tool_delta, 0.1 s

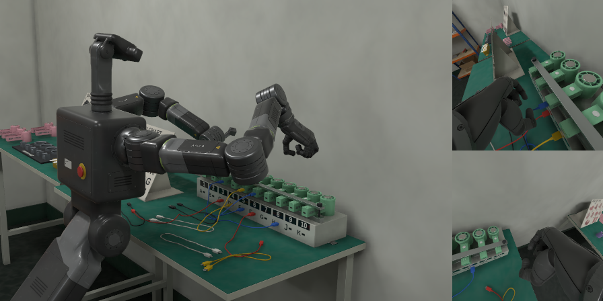R 228 456 1722, -6 95 29, 99 10 -13, 11, tips 17 29 106, 18 66 107, 6 43 74, -10 41 66, -22 39 60. L -41 640 2125, 27 94 20, 60 0 -80, 11, tips 18 -28 107, 17 -65 108, 7 -44 74, -10 -40 66, -21 -39 60. Base. Camera 776, 0 25 97, 100 -1 0

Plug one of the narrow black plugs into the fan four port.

R537454518501501490501t500500500i500500500m500500500r500500500l500500500 L512479450497500505501t500501500i500500500m500500500r500500499l499500500 B500500500
